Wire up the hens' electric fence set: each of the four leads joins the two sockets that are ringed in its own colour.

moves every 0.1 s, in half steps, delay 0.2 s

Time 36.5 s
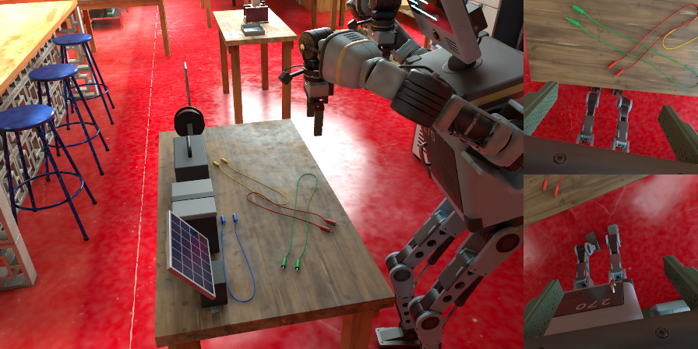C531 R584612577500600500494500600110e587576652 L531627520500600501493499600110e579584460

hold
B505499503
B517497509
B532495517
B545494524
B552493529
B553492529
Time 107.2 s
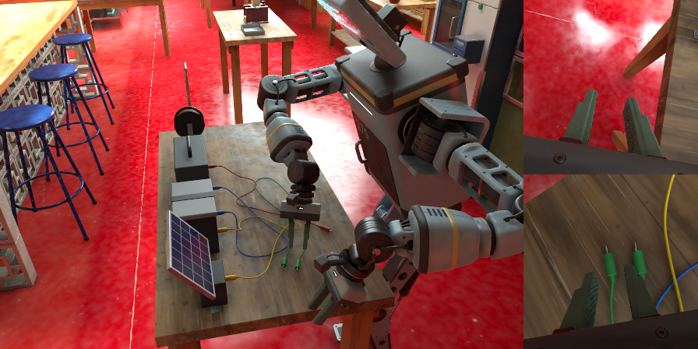C531 R521710489491585448401500517030e505630585 L524686409450586490481500598030e628630414

R501538486500498500500
R500534492
R499526496
R500516498
hold
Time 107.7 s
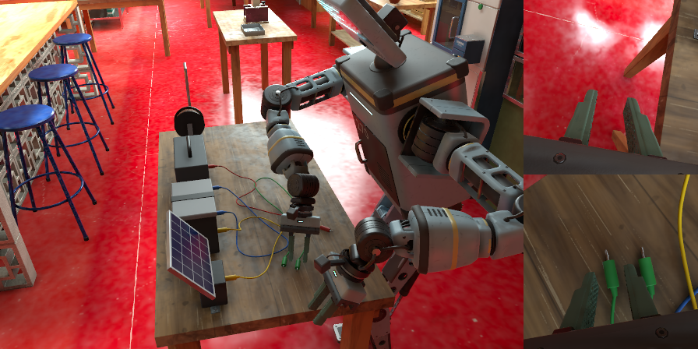C531 R521719485491585448401500516030e508637580 L524686409450586490481500598030e628630414

hold
R500500500500500500470
hold
hold
R500502500
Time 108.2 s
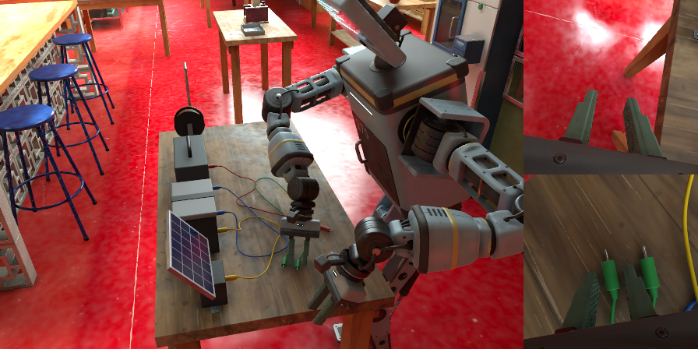C531 R521721484491585448401500516020e508638580 L524686409450586490481500598030e628630414

hold
hold
R500470500
R500438500500504500500
R498416500500514500500
R500414500500522500500
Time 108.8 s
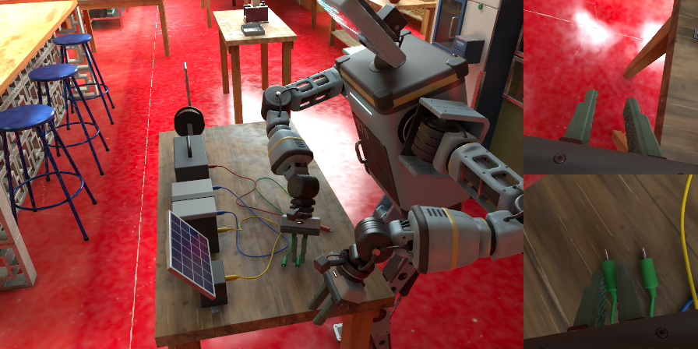C531 R521717484491585448401500517013e508637580 L524686409450586490481500598030e628630414

R500428500502528500500e501450494
R500448500502532500500
R500466500500526500500
R498476500500518502500
R498490500500510500500
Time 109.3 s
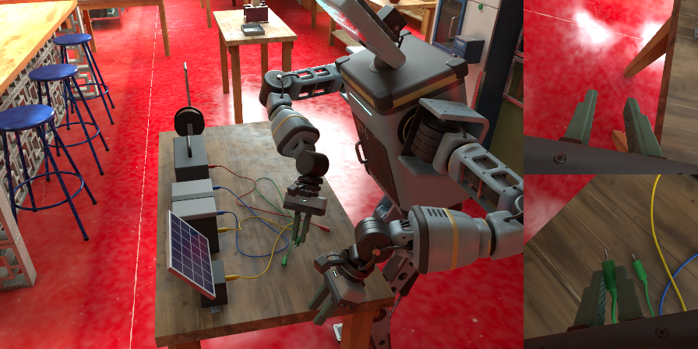C531 R521699484479585452408500539013e507624580 L524686409450586490481500598030e628631414

hold
R500500500
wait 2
B500498500
B500496500
B499493500
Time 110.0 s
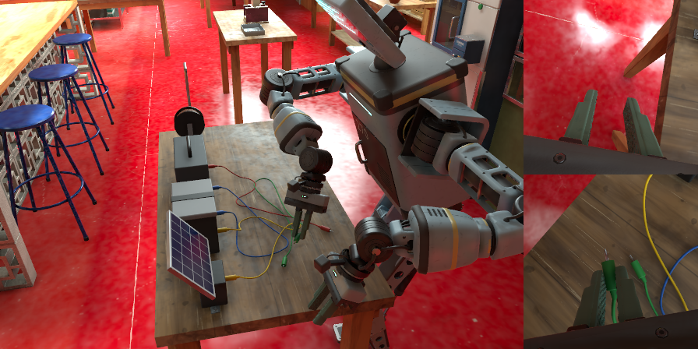C531 R521697484477585453411500545013e508623579 L524686409450586490481500598030e628631414

B499489500
B498486500
B498484500
B498481500
B498479500
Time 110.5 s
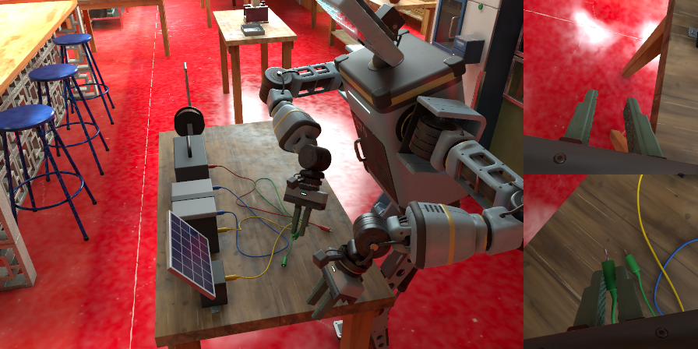C531 R520697489476585453411500545013e507623583 L523686413450586490481500598030e627631419

B498476500
B497474501
B497472501
B496469500
B496467500
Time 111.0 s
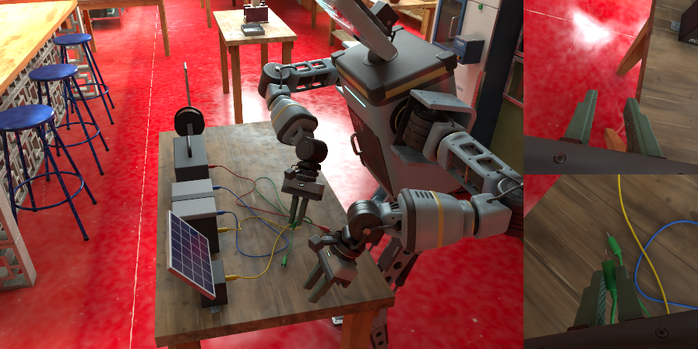C531 R519697501477585453410500545013e506623595 L522686425450586490481500598030e626631431

B496466500
B497465500
B496464500
B496463501
B496461501
